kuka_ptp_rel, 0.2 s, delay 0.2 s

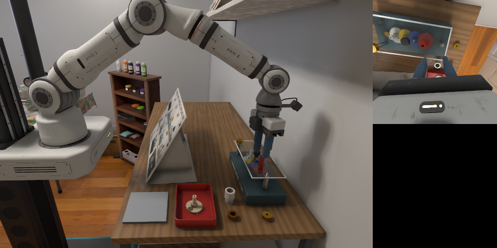R joints 10 50 71 0 59 -23, 718 -116 982, 0 1 -100, 21 -98 -1, 38. Torso joints 568. Base. Camera 459 -706 1324, 4 92 -39, 100 -4 1

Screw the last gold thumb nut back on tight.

PTP_REL {A1 2.56, A2 3.42, A3 -2.15, A4 0.11, A5 -1.52, A6 -26.25}
